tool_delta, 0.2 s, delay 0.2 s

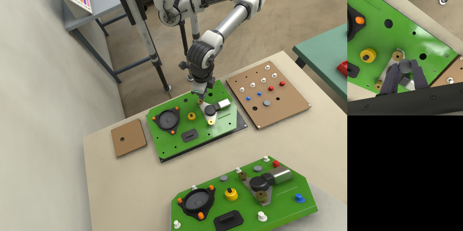R 5 600 357, 0 100 0, 41 0 91, 25. Base. Camera 705, -18 90 40, 98 20 0

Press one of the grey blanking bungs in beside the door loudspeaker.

R573482519500501500475
